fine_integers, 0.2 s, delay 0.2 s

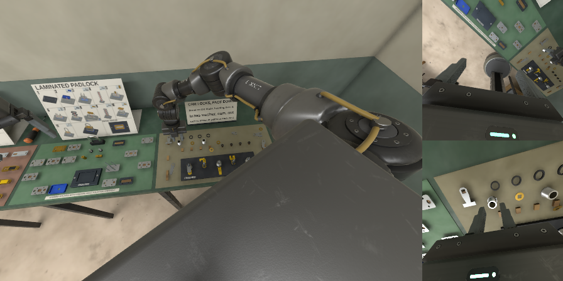R 573 -159 55, -1 0 -100, -48 -87 0, 32. L 550 229 406, 0 0 -100, 0 -100 0, 110. Head -36 58. Camera 107 -40 745, 43 -31 -85, -58 -81 0
57285,-15899,5530,30401,-7865,-81,3162,54968,22851,40619,-31416,3,17,11000,-6237,10070

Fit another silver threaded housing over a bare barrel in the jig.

57307,-15921,5095,30406,-7895,6,3162,54934,22829,40637,-31416,-26,16,11000,-6222,10068
